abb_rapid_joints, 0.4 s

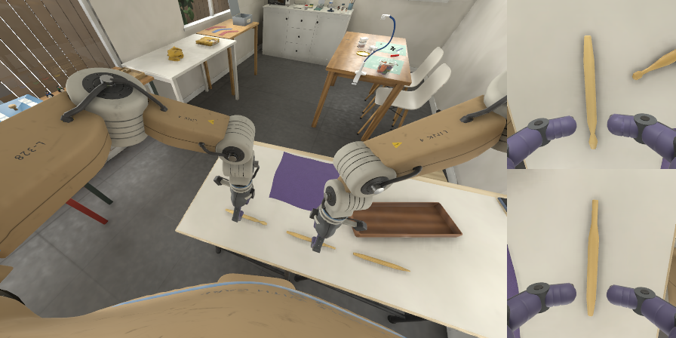R joints 100 13 -127 119 -55 -7 26, 287 -163 62, 0 0 -100, -97 25 0, 25, tips 0 -21 130, 0 21 131. L joints 91 -1 -113 89 -67 2 -15, 347 63 63, 0 0 -100, 96 -26 0, 25, tips 0 22 130, 0 -20 131. Torso joints 615. Base. Camera 93 6 601, 62 6 -78, 9 -100 0
T_ROB_R: MoveAbsJ [100.3,12.6,-126.6,119.4,-55.2,-7.3,25.7], vmax, fine, tool0;
T_ROB_R: g_MoveTo 25.3;
T_ROB_R: Set_thumb [0.0,-21.2,129.7];
T_ROB_R: Set_index [0.0,20.7,130.7];
T_ROB_L: MoveAbsJ [91.4,-1.4,-112.6,88.8,-67.2,1.5,-15.1], vmax, fine, tool0;
T_ROB_L: g_MoveTo 25.4;
T_ROB_L: Set_thumb [0.0,21.5,129.9];
T_ROB_L: Set_index [0.0,-20.5,130.6];
Set_torso [615.3];
Set_base [0.0,0.0,0.0];

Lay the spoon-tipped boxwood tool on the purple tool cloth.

T_ROB_R: MoveAbsJ [97.5,12.9,-126.1,118.0,-56.1,-9.0,24.4], vmax, fine, tool0;
T_ROB_R: g_MoveTo 25.7;
T_ROB_R: Set_thumb [0.0,-21.4,129.9];
T_ROB_R: Set_index [0.0,21.0,130.8];
T_ROB_L: MoveAbsJ [89.8,-2.1,-113.6,87.1,-66.2,0.6,-15.9], vmax, fine, tool0;
T_ROB_L: g_MoveTo 25.6;
T_ROB_L: Set_thumb [0.0,21.5,130.5];
T_ROB_L: Set_index [0.0,-20.8,130.8];
Set_torso [610.4];
Set_base [0.1,0.0,0.0];
